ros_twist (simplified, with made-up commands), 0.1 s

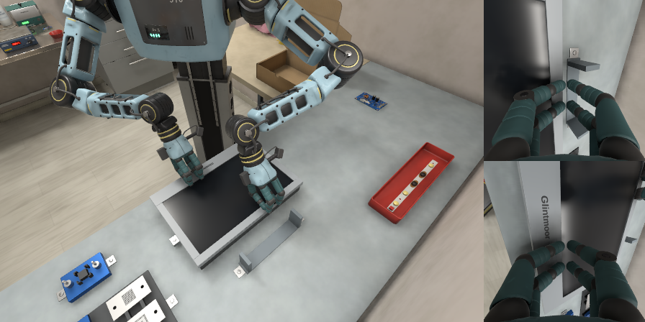R 403 86 54, 33 38 -86, 58 64 50, 2, tips 18 -7 129, 19 11 131, -19 11 131, -19 -7 129. L 462 317 53, 34 37 -86, 58 64 51, 1, tips 19 11 131, 19 -6 129, -19 -6 129, -19 11 131. Base. Camera 814 309 645, -63 -12 -76, -14 99 -3

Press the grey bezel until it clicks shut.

right_twist: {linear: {x: 0.000, y: -0.003, z: 0.015}, angular: {x: 0.00, y: 0.00, z: 0.00}}
right_gripper: {position: 0.012}
right_thumb: {thumb_x: 0.000, thumb_y: 0.000, thumb_z: 0.000}
right_index: {index_x: 0.000, index_y: 0.000, index_z: 0.000}
right_middle: {middle_x: 0.000, middle_y: 0.000, middle_z: 0.000}
right_ring: {ring_x: 0.000, ring_y: -0.011, ring_z: 0.001}
left_twist: {linear: {x: -0.006, y: -0.004, z: 0.019}, angular: {x: 0.00, y: 0.00, z: 0.00}}
left_gripper: {position: 0.014}
left_thumb: {thumb_x: 0.000, thumb_y: 0.000, thumb_z: 0.000}
left_index: {index_x: 0.000, index_y: -0.011, index_z: 0.000}
left_middle: {middle_x: 0.000, middle_y: -0.011, middle_z: 0.001}
left_ring: {ring_x: 0.000, ring_y: 0.000, ring_z: 0.000}
cmd_vel: {linear: {x: 0.000, y: 0.000}, angular: {z: 0.00}}
